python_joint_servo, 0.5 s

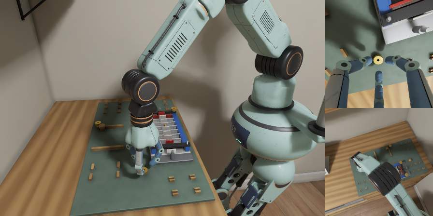R joints -22 41 92 -3 43 -109, 498 207 908, -1 0 -100, -68 74 1, 35, tips 0 -25 146, 22 12 146, -22 13 147. Torso joints 308. Base. Camera 524 690 1353, -14 -87 -47, -99 15 2
arm.servo_j([-0.384, 0.712, 1.609, -0.044, 0.745, -1.900])
arm.gripper.move(0.035)
arm.move_thumb(0.000, -0.025, 0.146)
arm.move_index(0.022, 0.012, 0.146)
arm.move_middle(-0.022, 0.013, 0.147)
torso.move(0.308)
base.move(0.000, 0.000, 0.000)

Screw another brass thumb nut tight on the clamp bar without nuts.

arm.servo_j([-0.384, 0.748, 1.614, -0.065, 0.703, -2.010])
arm.move_thumb(0.000, -0.026, 0.146)
